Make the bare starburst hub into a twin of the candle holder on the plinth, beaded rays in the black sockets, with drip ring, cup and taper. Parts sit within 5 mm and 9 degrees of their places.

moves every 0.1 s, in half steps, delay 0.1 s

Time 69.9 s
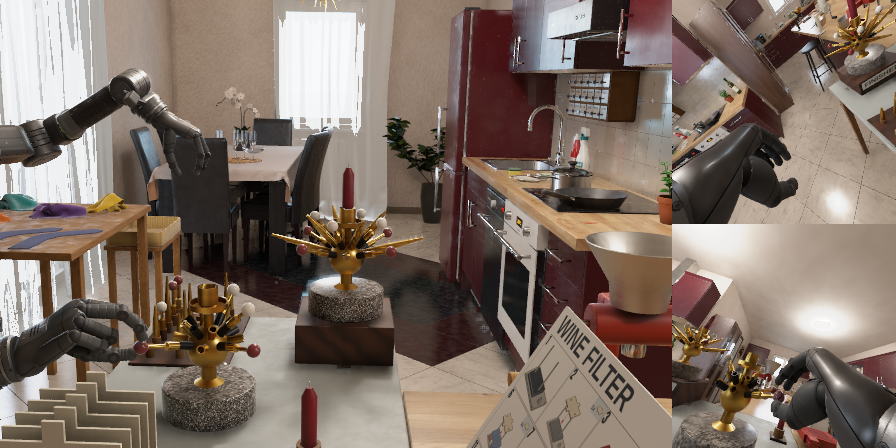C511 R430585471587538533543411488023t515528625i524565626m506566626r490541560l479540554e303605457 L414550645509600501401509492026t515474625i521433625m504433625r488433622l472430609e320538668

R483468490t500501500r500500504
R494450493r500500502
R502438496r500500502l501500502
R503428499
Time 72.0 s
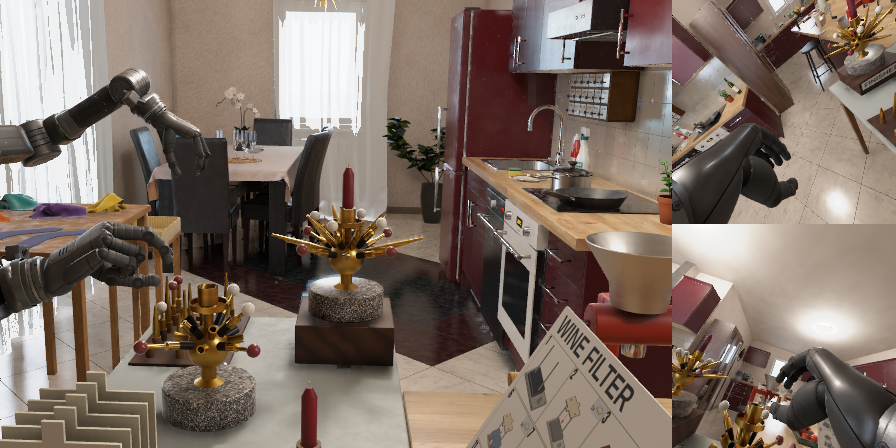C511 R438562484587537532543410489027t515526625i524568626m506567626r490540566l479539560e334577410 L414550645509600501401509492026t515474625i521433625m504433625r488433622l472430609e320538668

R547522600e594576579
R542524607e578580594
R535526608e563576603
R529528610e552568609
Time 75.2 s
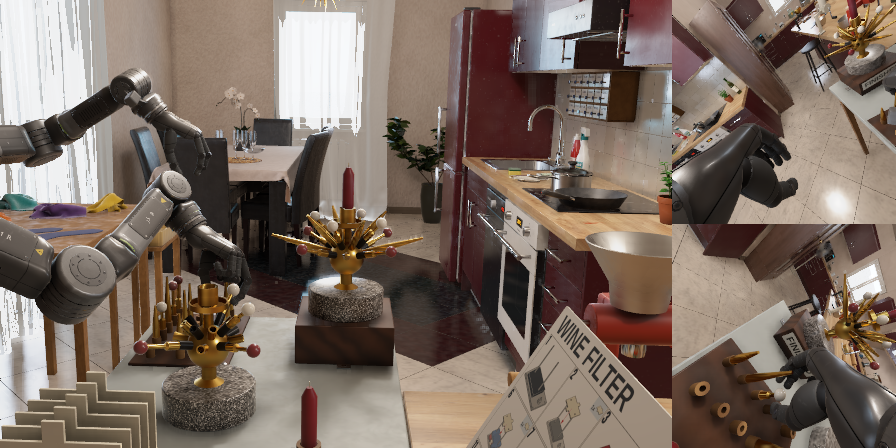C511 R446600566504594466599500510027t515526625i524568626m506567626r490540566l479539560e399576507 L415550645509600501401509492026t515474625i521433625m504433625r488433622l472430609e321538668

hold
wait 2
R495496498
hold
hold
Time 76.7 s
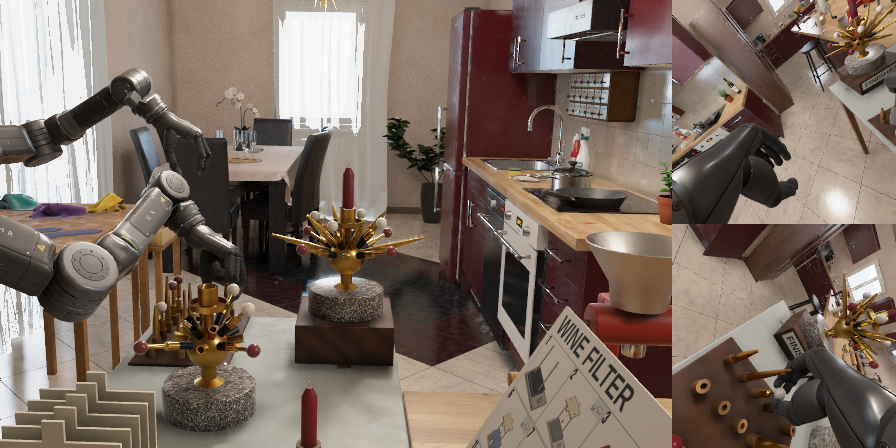C511 R446600566504594466599500510013t515532625i524559626m506560626r490540566l479539560e401575505 L415550645509600501401509492026t515474625i521433625m504433625r488433622l472430609e320538668

Rt501506498r500500497
Rm500497499r500500497l501500497
Ri499496499r500500497
R499494497t500505499r500500497l500501498e506488501
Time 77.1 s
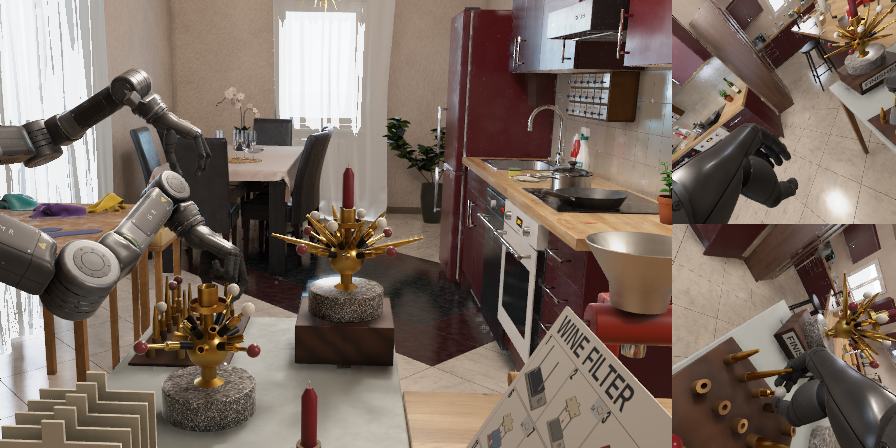C511 R446600566504594466599500510012t515534624i524560626m506561625r490540562l479539556e402574505 L415551645509600501401509492026t515474625i521433625m504433625r488433622l472430609e320538668

R499482497r500501498e510482502
R499466497r500501498l500501499
R497446492504500502500l500501499
R497430488507500499500r500501498l500501499
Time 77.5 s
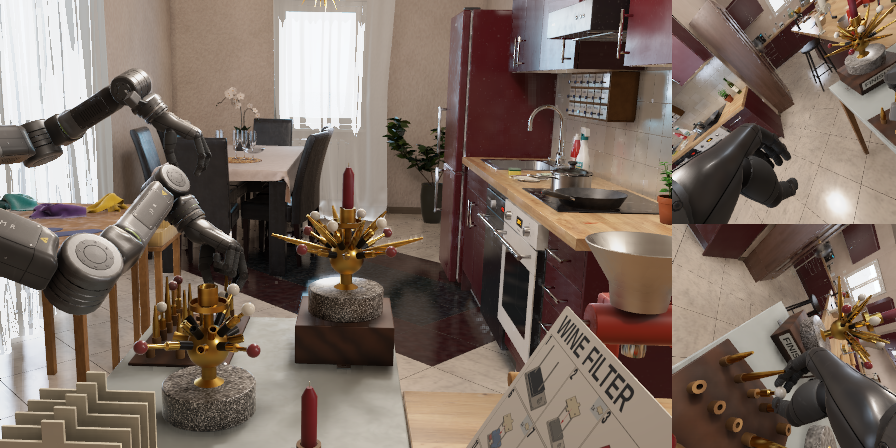C511 R446596566504594466599500510012t515533624i523560626m506560625r490541560l479540554e403571504 L415551645509600501401509492026t515474625i521433625m504433625r488433622l472430609e320538668

R500426476518498495500t500507499e519482467
R500434467530494492500t500507498l500500499e526484437
R500446461537492490500m500497499e528486414
R500460461539492491500e521486409
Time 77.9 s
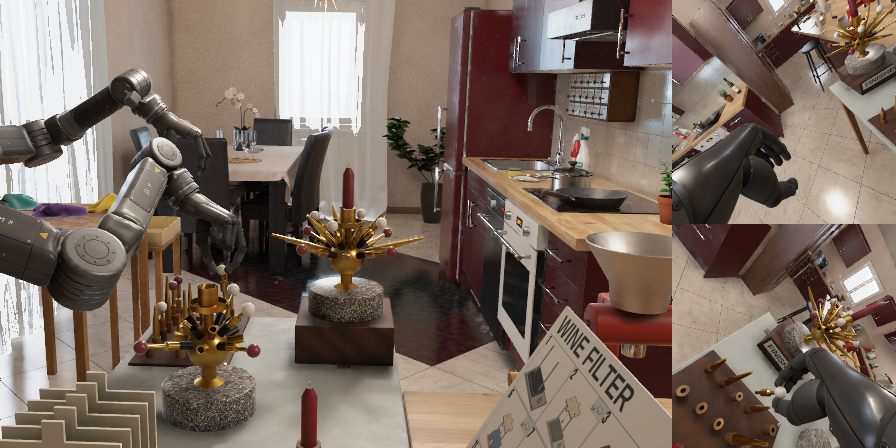C511 R446582562508598481599494513012t515534625i523560626m506561625r490542558l478541553e407568498 L415551645509600501401509492026t515474625i521433625m504433625r488433622l472430609e320538668

R499468464539494491500i500496498m500496498r499501499e512494409
R497472468539494491500l500501499e499508419
R497476468539494491500
R497478468539492491500
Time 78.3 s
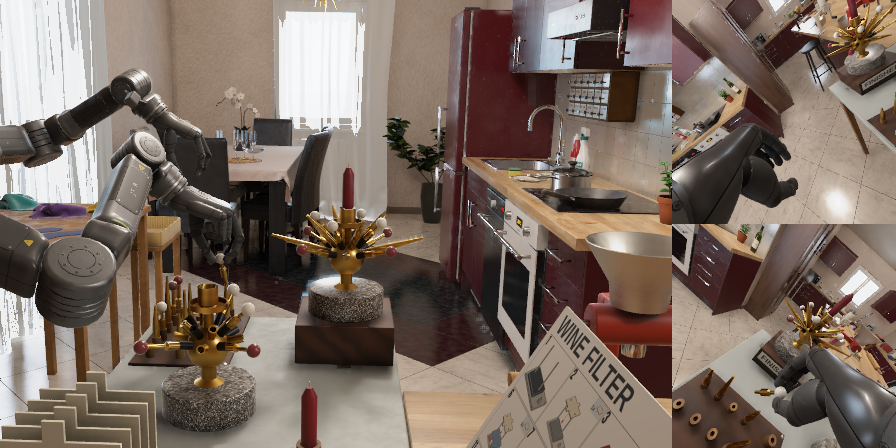C511 R446576556515599508598484514011t515533624i524559625m506560625r490543557l478542552e410567479 L415550645509600501401509492026t515474625i521433625m504433625r488433622l472430609e320538668

R498478466539494491500
R499480464539494491500e462544433
R499480462539494491500e457544435
R500480461539496491500
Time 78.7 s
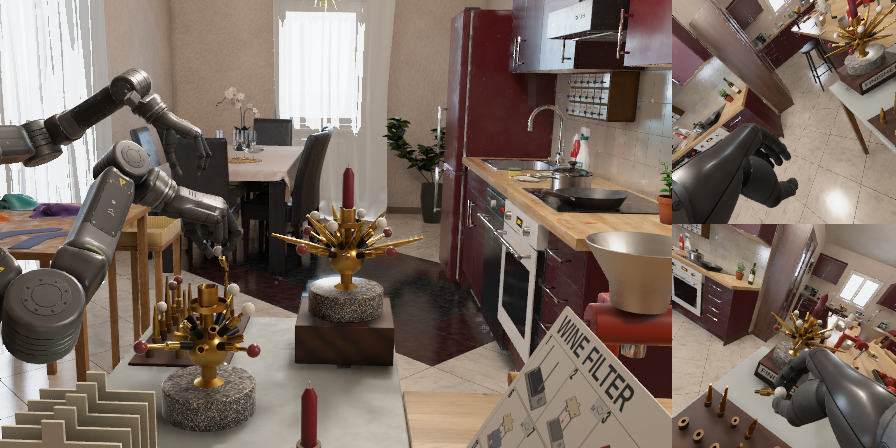C511 R446572551520592535596474513011t515533624i524559625m506560625r489543557l478542552e404574465 L415550645509600501401509492026t515474625i521433625m504433625r488433622l472430609e320538668

R499480458539496491500
R499478458541496492500
R499478453541496492500
R499478449541498492500
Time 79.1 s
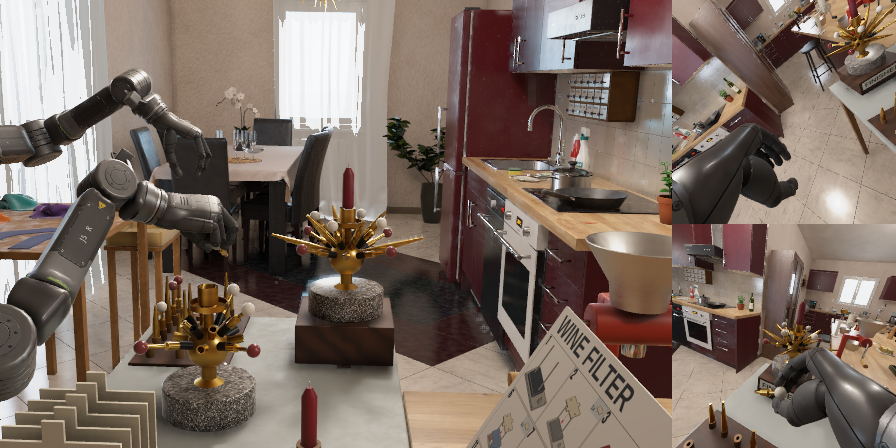C511 R447567544523577559594466508011t515533624i524559625m506560625r489543557l478542552e395581451 L415551645509600501401509492026t515474625i521433625m504433625r488433622l472430609e320538668

R498476440541500492500
R497474433540502494500
R497470420538504499500e431498425
R495466408533508504500e433484424
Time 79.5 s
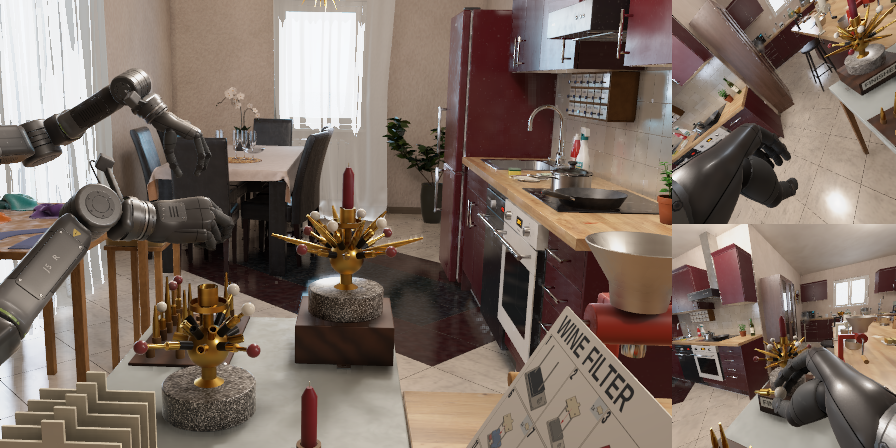C511 R446562532527557578592461497011t515533624i524559625m506560625r489543557l478542552e381585437 L415550645509600501401509492026t515474625i521433625m504433625r488433622l472430609e320538668

R495466399522514510500e445466423
R494468396508518517500
R494472407493520521500t501508498m500497499r500500499
R494474421483520523500
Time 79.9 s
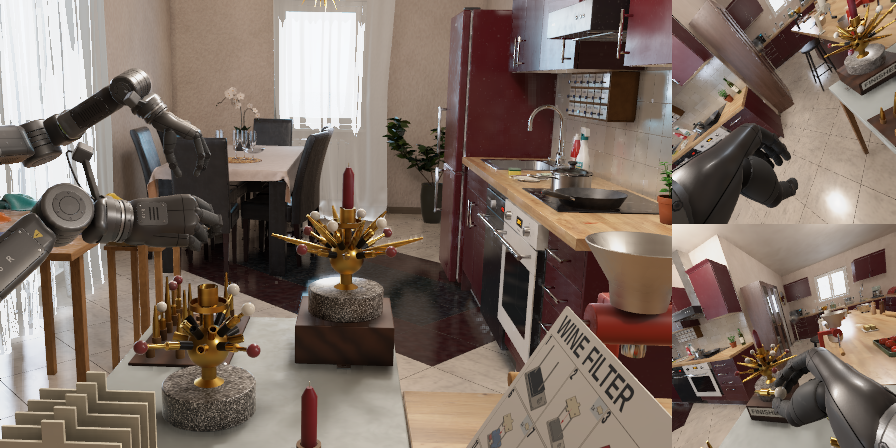C511 R446555513531550581594470483011t515533624i524559625m506560625r489543557l478542552e370579421 L415550645509600501401509492026t515474625i521433625m504433625r488433622l472430609e320539668

R496482437478518525500
R496486446475518526500
R497490453473518525500
R497492457471516524500
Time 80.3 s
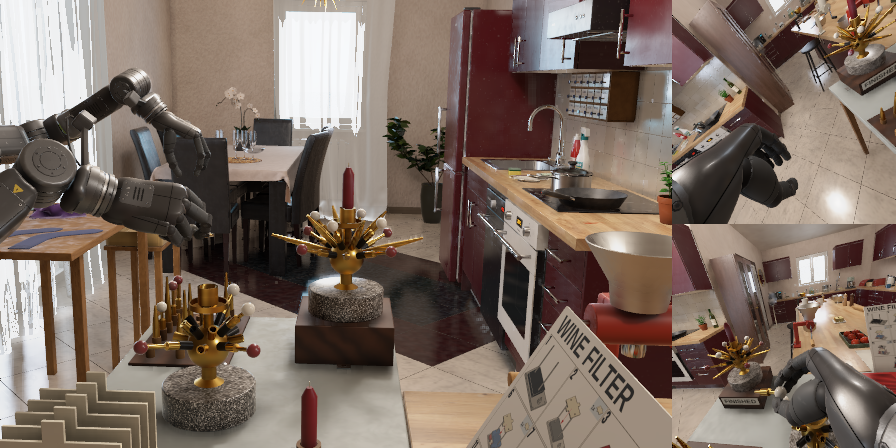C511 R445553499530566568595483474011t515534624i524560625m506560625r490543556l478542552e371565413 L415550645509600501401509492026t515474625i521433625m504433625r488433622l472430609e320539668

R497494457471516524500
R496494454471516524500
R496496450471514524500
R494500445474514523500e515462500
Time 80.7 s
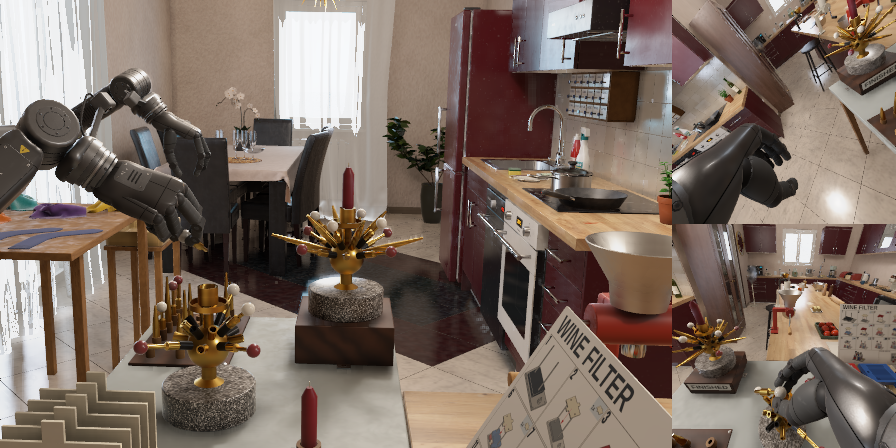C511 R444552490525583551594493466011t515534624i524560625m506560625r490543556l478542552e377556413 L415550645509600501401509492026t515474625i521433625m504433625r488433622l472430609e320539668

R492508431478512521500e482454477
R490516419483510514500e447446456
R492530420490506508500e419430446
R493538433
